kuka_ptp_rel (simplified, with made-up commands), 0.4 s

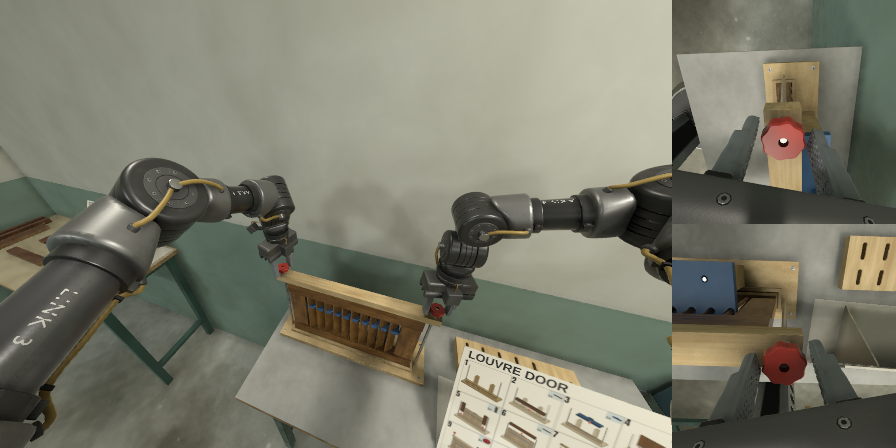R joints 107 44 -117 117 -71 4 171, 466 -309 324, 0 0 -100, -18 -98 0, 46. L joints 105 -4 -139 56 -53 39 -154, 661 103 325, 0 0 -100, 76 -65 0, 46. Torso joints 943. Base. Camera 139 -9 837, 82 -9 -56, -11 -99 0

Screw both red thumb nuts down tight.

R: PTP_REL {A1 1.44, A2 -0.62, A3 -2.33, A4 -0.18, A5 1.77, A6 0.63, A7 -35.46}
L: PTP_REL {A1 -3.05, A2 0.55, A3 7.77, A4 -5.28, A5 -10.04, A6 -3.88, A7 27.14}
